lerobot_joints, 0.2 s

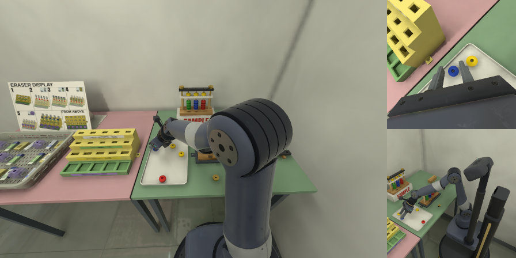R joints -31 25 93 37 30 -54, 486 335 47, 34 55 -76, 85 -52 0, 38. Torso joints 304. Base. Camera 25 151 539, 76 -3 -65, -3 -100 0
{"j1.pos": -31.1, "j2.pos": 25.0, "j3.pos": 93.0, "j4.pos": 36.7, "j5.pos": 30.1, "j6.pos": -54.1, "grip.pos": 35, "t1.pos": 304.0, "forward.pos": 0.0, "left.pos": 0.0, "turn_left.pos": 0.0}

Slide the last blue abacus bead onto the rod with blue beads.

{"j1.pos": -30.6, "j2.pos": 26.8, "j3.pos": 93.7, "j4.pos": 40.3, "j5.pos": 29.2, "j6.pos": -59.5, "grip.pos": 35, "t1.pos": 304.0, "forward.pos": 0.1, "left.pos": -0.1, "turn_left.pos": 0.0}
